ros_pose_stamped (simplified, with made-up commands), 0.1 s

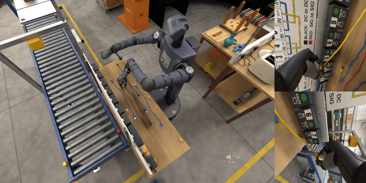R 596 -371 200, 19 -64 -74, 95 30 -1, 4, tips 15 34 125, 15 61 126, 7 45 64, -10 43 57, -22 41 52. L 533 48 214, 8 66 -75, -99 11 -1, 4, tips 13 -31 125, 17 -56 126, 7 -45 62, -10 -43 56, -22 -42 51. Base. Camera 629 674 1227, -16 -46 -87, -93 37 -2
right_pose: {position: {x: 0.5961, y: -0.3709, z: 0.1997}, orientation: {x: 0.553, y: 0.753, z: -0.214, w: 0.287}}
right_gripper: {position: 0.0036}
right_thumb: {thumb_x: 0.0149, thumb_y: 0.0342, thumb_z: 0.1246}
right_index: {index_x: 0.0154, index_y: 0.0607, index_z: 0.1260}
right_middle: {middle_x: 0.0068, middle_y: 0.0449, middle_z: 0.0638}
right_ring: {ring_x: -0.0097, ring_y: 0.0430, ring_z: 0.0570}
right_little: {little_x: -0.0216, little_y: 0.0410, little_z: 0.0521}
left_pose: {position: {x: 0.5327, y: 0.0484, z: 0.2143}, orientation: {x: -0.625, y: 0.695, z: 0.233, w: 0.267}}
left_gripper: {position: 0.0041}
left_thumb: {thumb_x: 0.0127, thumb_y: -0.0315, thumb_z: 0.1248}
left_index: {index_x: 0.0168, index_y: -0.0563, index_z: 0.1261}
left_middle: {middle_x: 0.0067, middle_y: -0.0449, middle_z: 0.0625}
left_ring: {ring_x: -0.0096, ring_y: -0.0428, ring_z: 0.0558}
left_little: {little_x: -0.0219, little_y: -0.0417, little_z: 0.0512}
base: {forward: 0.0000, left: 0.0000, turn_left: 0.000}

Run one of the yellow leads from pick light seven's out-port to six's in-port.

right_pose: {position: {x: 0.5943, y: -0.3719, z: 0.1954}, orientation: {x: 0.491, y: 0.797, z: -0.184, w: 0.302}}
right_gripper: {position: 0.0000}
right_thumb: {thumb_x: 0.0169, thumb_y: 0.0442, thumb_z: 0.1216}
right_index: {index_x: 0.0174, index_y: 0.0497, index_z: 0.1230}
right_middle: {middle_x: 0.0067, middle_y: 0.0443, middle_z: 0.0634}
right_ring: {ring_x: -0.0098, ring_y: 0.0431, ring_z: 0.0569}
right_little: {little_x: -0.0217, little_y: 0.0416, little_z: 0.0514}
left_pose: {position: {x: 0.5289, y: 0.0144, z: 0.2200}, orientation: {x: -0.576, y: 0.739, z: 0.211, w: 0.278}}
left_gripper: {position: 0.0000}
left_thumb: {thumb_x: 0.0171, thumb_y: -0.0506, thumb_z: 0.1187}
left_index: {index_x: 0.0191, index_y: -0.0395, index_z: 0.1196}
left_middle: {middle_x: 0.0067, middle_y: -0.0449, middle_z: 0.0623}
left_ring: {ring_x: -0.0098, ring_y: -0.0422, ring_z: 0.0560}
left_little: {little_x: -0.0215, little_y: -0.0413, little_z: 0.0512}
